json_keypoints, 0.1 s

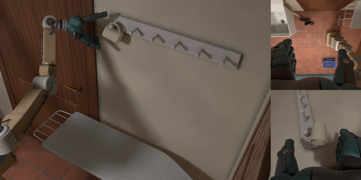R 789 -222 1651, 68 -69 -23, -9 23 -97, 156, tips 0 -96 180, 43 93 184, 14 93 184, -14 93 184, -43 93 184. L 377 616 1575, 0 0 -100, 0 -100 0, 156, tips 0 97 180, 43 -93 183, 14 -93 183, -14 -93 183, -43 -93 183. Camera -400 -1083 2481, 67 35 -66, 49 -87 5
{"right": {"points": [707.2, -139.2, 1678.1, 797.6, -242.4, 1736.1, 781.1, -202.1, 1565.2], "thumb": [0.0, -96.0, 180.4], "index": [42.7, 93.4, 183.5], "middle": [14.2, 93.4, 183.5], "ring": [-14.2, 93.4, 183.5], "little": [-42.7, 93.4, 183.5]}, "left": {"points": [377.3, 615.4, 1695.1, 376.7, 527.3, 1575.0, 377.4, 703.7, 1575.2], "thumb": [0.0, 96.6, 180.2], "index": [42.7, -93.4, 183.4], "middle": [14.2, -93.4, 183.4], "ring": [-14.2, -93.4, 183.4], "little": [-42.7, -93.4, 183.4]}}

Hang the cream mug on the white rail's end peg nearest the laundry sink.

{"right": {"points": [683.6, -107.7, 1681.3, 773.4, -210.5, 1740.7, 758.2, -171.6, 1569.3], "thumb": [0.0, -95.5, 180.8], "index": [42.7, 93.3, 183.6], "middle": [14.2, 93.3, 183.6], "ring": [-14.2, 93.3, 183.6], "little": [-42.7, 93.3, 183.6]}, "left": {"points": [377.1, 615.4, 1695.0, 376.8, 527.4, 1574.9, 377.3, 703.8, 1575.2]}}
